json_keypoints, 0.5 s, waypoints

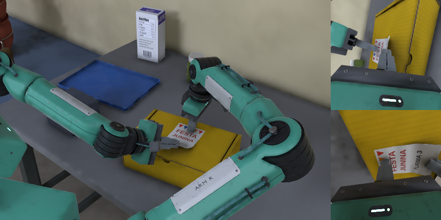R 596 -304 104, 5 16 -99, -97 23 -1, 0. L 500 -273 113, 67 -60 -45, -48 12 -87, 0. Base. Camera -353 -478 838, 79 21 -57, 26 -97 0
{"right": {"points": [589.9, -324.0, 221.9, 606.0, -306.8, 103.8, 586.5, -302.2, 103.5]}, "left": {"points": [420.0, -201.9, 167.6, 495.0, -272.2, 104.7, 504.7, -274.5, 122.2]}, "base": [0.0, 0.0, 0.000]}

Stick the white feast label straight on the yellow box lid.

{"right": {"points": [590.3, -323.7, 216.8, 605.7, -306.2, 98.7, 586.1, -301.6, 98.5]}, "left": {"points": [419.8, -201.2, 167.5, 490.9, -270.7, 98.0, 508.0, -274.8, 128.4]}, "base": [0.0, 0.1, 0.000]}
